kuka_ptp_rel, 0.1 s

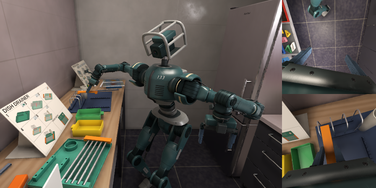R joints 95 111 -89 127 -112 78 53, 335 -522 163, 40 -29 -87, -58 -81 0, 29. L joints 113 120 -90 133 -85 112 -131, 197 460 173, 0 0 -100, -57 82 0, 110. Torso joints 364. Base. Camera 822 661 604, -63 -69 -35, -75 66 3

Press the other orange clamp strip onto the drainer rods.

R: PTP_REL {A1 -0.71, A2 -3.87, A3 -0.22, A4 1.37, A5 -1.34, A6 1.37, A7 5.20}
R: GRIP(0.0)
